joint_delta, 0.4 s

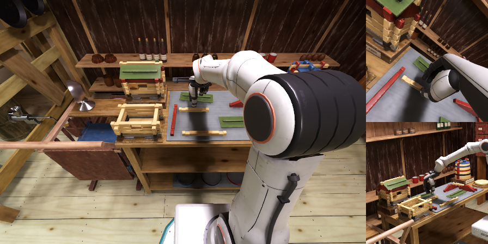R joints -8 9 107 -19 32 8, 667 92 90, -2 0 -100, 100 -1 -2, 26, tips 21 43 177, 34 90 178, 9 90 178, -14 57 94, -30 55 85. Torso joints 369. Base. Camera 21 156 634, 67 -1 -74, -1 -100 0

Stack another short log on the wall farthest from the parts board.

R504510513496468522501t500500500i500500500m500500500r500500500l500500499 B500500500
